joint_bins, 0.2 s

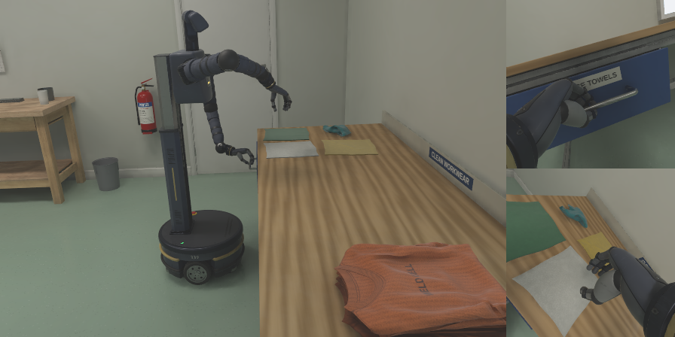R joints 111 49 -119 120 63 -48 60, 515 -142 1033, 0 0 -100, 91 40 0, 38, tips 15 20 124, 21 73 125, 4 73 126, -13 74 122, -28 75 109. L joints -1 28 -74 77 -100 -51 155, 330 55 662, 53 -45 -72, -81 -2 -59, 0, tips 15 -41 123, 21 -59 125, 4 -50 124, -13 -51 121, -27 -53 110. Torso joints 749. Base. Camera 479 -2319 1490, -5 94 -34, 100 4 -4

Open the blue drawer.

128 128 128 128 128 128 128 101 128 128 128 128 128 128 128 128 128 128 128 128 128 128 128 128 128 128 129 128 128 127 1 128 123 126 128 131 127 128 129 127 128 129 128 128 129 127 128 128 128 128
